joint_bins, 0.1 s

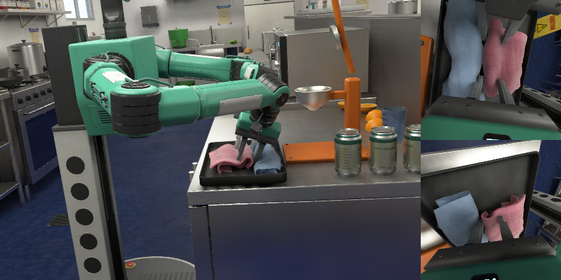R joints 81 65 -86 109 -70 91 -45, 468 -314 39, -34 27 -90, -94 -2 35, 34. L joints 80 -2 -86 81 102 -79 -5, 459 -212 41, -34 -28 -90, -93 -1 36, 34. Torso joints 587. Base. Camera 490 -1461 408, -10 96 -26, 99 8 -8

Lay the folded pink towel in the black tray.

128 128 128 128 128 128 128 80 128 128 128 128 128 128 128 79 128 128 128 128
